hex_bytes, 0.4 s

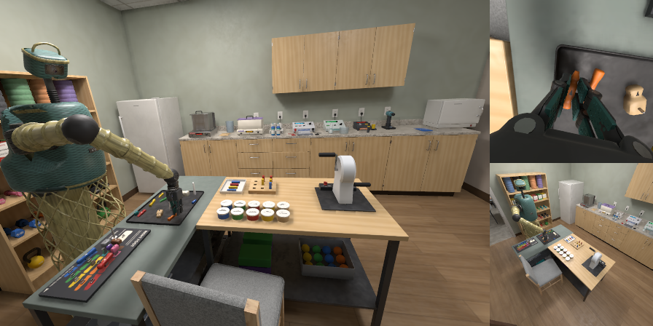R -449 663 1085, 0 100 0, -95 0 31, 15. Base. Camera 712, -2 33 94, 100 6 0

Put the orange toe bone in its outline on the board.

81A80A7C2800800800F15800800800
